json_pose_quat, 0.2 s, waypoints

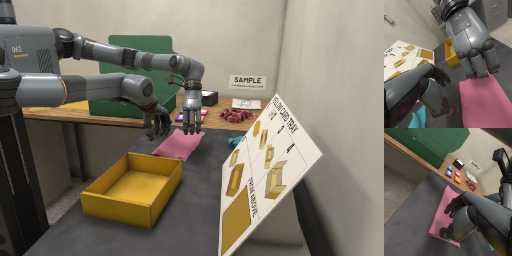R 532 32 89, 1 2 -100, 23 97 2, 36, tips 17 21 123, 26 73 125, 6 73 125, -15 73 121. L 648 78 107, 0 1 -100, -19 98 1, 57, tips 17 -10 123, 27 -83 124, 6 -83 125, -16 -83 121. Base. Camera 803 -809 444, -15 92 -35, 99 16 1
{"right": {"position": [0.532, 0.032, 0.089], "rotation": [0.002, 0.115, 0.993, 0.010], "gripper": 0.036, "thumb": [0.017, 0.021, 0.123], "index": [0.026, 0.073, 0.125], "middle": [0.006, 0.073, 0.125], "ring": [-0.015, 0.073, 0.121]}, "left": {"position": [0.648, 0.078, 0.107], "rotation": [0.002, 0.096, -0.995, -0.006], "gripper": 0.057, "thumb": [0.017, -0.010, 0.123], "index": [0.027, -0.083, 0.124], "middle": [0.006, -0.083, 0.125], "ring": [-0.016, -0.083, 0.121]}, "base": [0.000, 0.000, 0.000]}

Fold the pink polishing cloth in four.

{"right": {"position": [0.534, 0.036, 0.070], "rotation": [-0.001, 0.072, 0.997, 0.015]}, "left": {"position": [0.639, 0.064, 0.097], "rotation": [0.002, 0.048, -0.999, -0.006], "index": [0.027, -0.082, 0.124]}}
